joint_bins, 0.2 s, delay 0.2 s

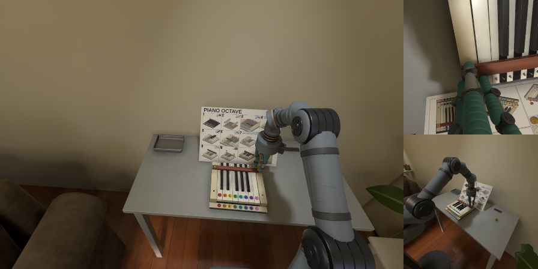R joints 42 -48 48 82 -15 57 136, 613 -62 79, 0 0 -100, -56 83 0, 25. Torso joints 738. Base. Camera 24 176 800, 74 6 -67, 8 -100 0

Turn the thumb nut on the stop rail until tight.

127 129 129 127 128 129 133 70 128 128 128 128
